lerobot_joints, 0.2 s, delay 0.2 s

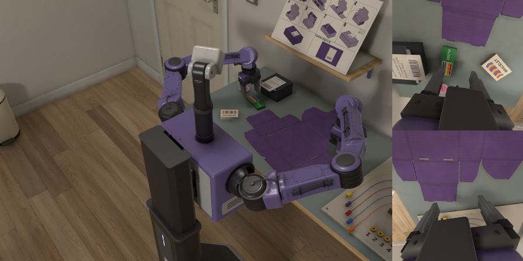R joints 108 37 75 83 -41 -107 -16, 569 -185 905, 0 0 -100, 100 7 0, 94. L joints 104 60 77 87 -52 -103 -40, 569 358 876, 8 -1 -100, -99 14 -9, 61. Torso joints 631. Base. Camera -569 -929 2125, 40 64 -65, 82 -57 -6
{"right_j1.pos": 108.0, "right_j2.pos": 36.9, "right_j3.pos": 75.3, "right_j4.pos": 83.1, "right_j5.pos": -41.3, "right_j6.pos": -106.8, "right_j7.pos": -16.1, "right_grip.pos": 100, "left_j1.pos": 103.8, "left_j2.pos": 59.7, "left_j3.pos": 77.4, "left_j4.pos": 86.6, "left_j5.pos": -52.4, "left_j6.pos": -102.7, "left_j7.pos": -40.0, "left_grip.pos": 65, "t1.pos": 631.3, "forward.pos": 0.0, "left.pos": 0.0, "turn_left.pos": 0.0}

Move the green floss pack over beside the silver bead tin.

{"right_j1.pos": 108.0, "right_j2.pos": 37.0, "right_j3.pos": 75.2, "right_j4.pos": 83.2, "right_j5.pos": -41.4, "right_j6.pos": -106.7, "right_j7.pos": -16.1, "right_grip.pos": 100, "left_j1.pos": 98.6, "left_j2.pos": 56.1, "left_j3.pos": 77.4, "left_j4.pos": 79.1, "left_j5.pos": -57.2, "left_j6.pos": -95.8, "left_j7.pos": -47.8, "left_grip.pos": 65, "t1.pos": 632.1, "forward.pos": 0.0, "left.pos": 0.0, "turn_left.pos": 0.0}
